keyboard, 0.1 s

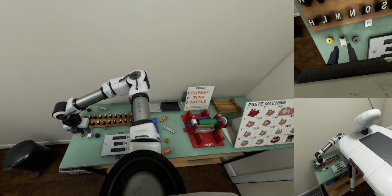R -379 586 261, -1 100 1, 99 1 11, 27. Base. Camera 658, 0 73 68, 100 0 0

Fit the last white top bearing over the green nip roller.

> f2 z6
